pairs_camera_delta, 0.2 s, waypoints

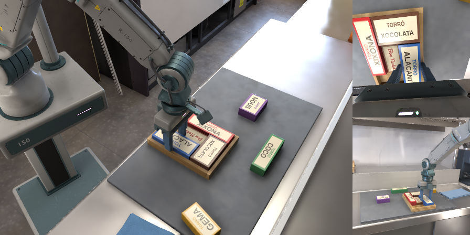R -2 57 818, 0 69 73, -59 59 -55, 50. Camera 680, -1 -69 -72

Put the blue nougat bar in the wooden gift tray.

position x=+0 y=+0 z=+0 grip=+10
